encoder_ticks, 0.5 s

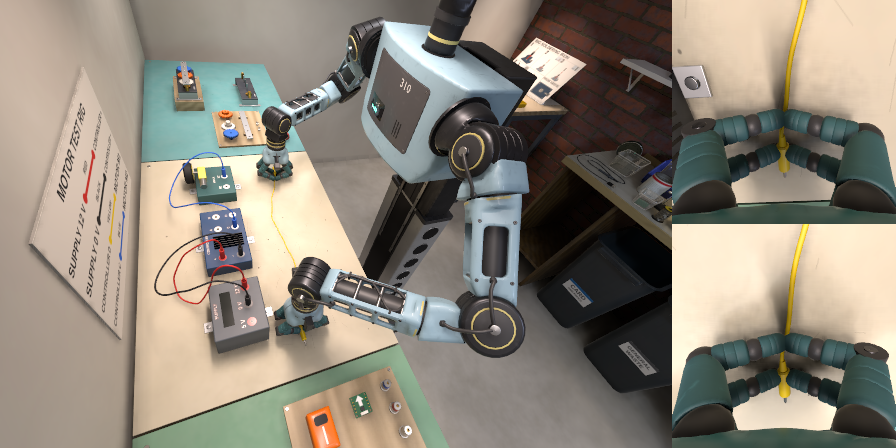R joints -20 44 -14 122 35 -85 40, 296 -272 -9, 0 3 -100, 99 -16 0, 0, tips 19 -5 108, 19 7 108, -19 9 107, -19 -10 107. L joints 11 54 -42 110 48 -80 38, 359 257 -7, -1 -3 -100, -100 6 1, 0, tips 19 6 108, 19 -6 108, -19 -10 108, -19 9 108. Torso joints 766. Base. Camera 503 524 703, -36 -57 -74, -92 35 18
1821,2546,1889,3431,2443,1078,2504,0,19,-5,108,19,7,108,-19,9,107,-19,-10,107,2168,2658,1571,3304,2592,1143,2478,0,19,6,108,19,-6,108,-19,-10,108,-19,9,108,766,0,0,2048

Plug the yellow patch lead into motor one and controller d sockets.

1735,2524,1975,3538,2398,1166,2595,0,19,9,94,19,-15,85,-19,-10,88,-19,11,87,1984,2813,1745,3425,2772,1404,2575,0,19,-9,93,19,14,85,-19,12,85,-19,-12,85,766,0,0,2048
